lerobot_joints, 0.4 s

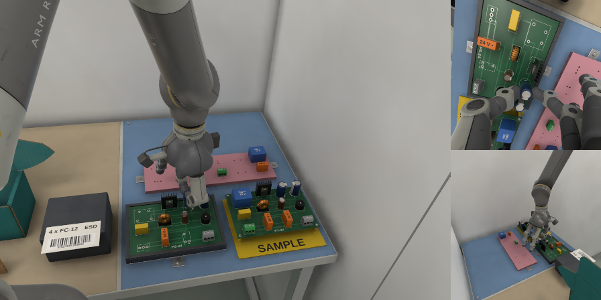R joints 30 32 3 120 -7 30 -59, 479 -201 68, 4 2 -100, 92 39 5, 17, tips 0 -21 175, 30 100 175, 0 19 178, -30 94 177. Torso joints 831. Base. Camera -66 -209 633, 77 -10 -63, -8 -100 6
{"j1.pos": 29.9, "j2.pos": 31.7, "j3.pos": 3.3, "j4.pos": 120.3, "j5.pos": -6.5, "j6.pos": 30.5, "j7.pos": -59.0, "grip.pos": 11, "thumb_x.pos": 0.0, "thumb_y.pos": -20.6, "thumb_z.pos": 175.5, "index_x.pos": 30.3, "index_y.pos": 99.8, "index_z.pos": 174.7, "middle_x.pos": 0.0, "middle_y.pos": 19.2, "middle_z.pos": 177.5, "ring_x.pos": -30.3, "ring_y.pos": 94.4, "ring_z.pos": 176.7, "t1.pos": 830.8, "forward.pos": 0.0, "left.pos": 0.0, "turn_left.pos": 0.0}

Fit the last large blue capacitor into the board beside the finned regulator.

{"j1.pos": 29.6, "j2.pos": 31.8, "j3.pos": 2.9, "j4.pos": 120.5, "j5.pos": -6.0, "j6.pos": 30.1, "j7.pos": -57.8, "grip.pos": 1, "thumb_x.pos": 0.0, "thumb_y.pos": -11.2, "thumb_z.pos": 171.6, "index_x.pos": 30.3, "index_y.pos": 99.7, "index_z.pos": 174.8, "middle_x.pos": 0.0, "middle_y.pos": 5.1, "middle_z.pos": 172.4, "ring_x.pos": -30.3, "ring_y.pos": 94.4, "ring_z.pos": 176.7, "t1.pos": 830.8, "forward.pos": -0.1, "left.pos": 0.0, "turn_left.pos": 0.0}
